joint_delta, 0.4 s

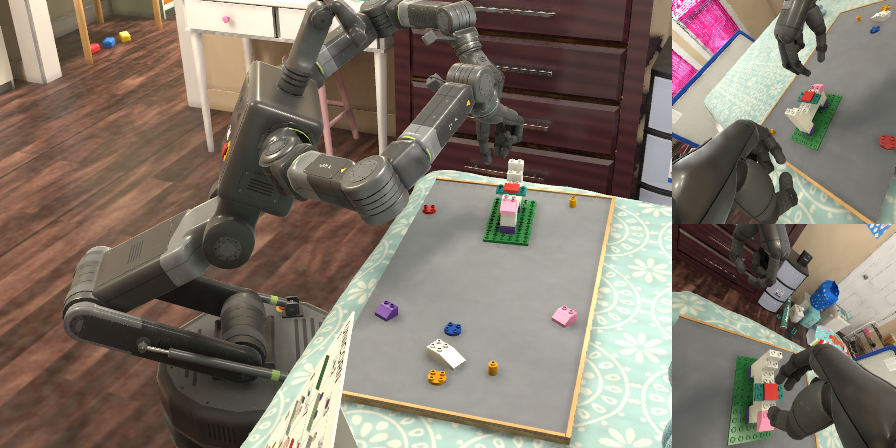R joints 141 63 -88 106 105 -73 4, 557 -232 194, 3 0 -100, 74 67 2, 28, tips 15 25 124, 24 68 126, 6 68 125, -10 40 65, -21 39 60. L joints 141 28 -92 92 111 -62 12, 570 -9 195, -7 -4 -100, -56 83 0, 3, tips 18 -34 106, 18 -61 108, 7 -43 74, -10 -40 66, -22 -39 60. Torso joints 48. Base. Camera 147 -1902 1000, 4 87 -49, 100 -7 -5

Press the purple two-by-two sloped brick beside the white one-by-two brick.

R499502501501501500497501t500500500i500500500m500500500r500500500l500500500 L501498500501499500503499t500500500i500500499m500500500r500500500l500499499 B496489483
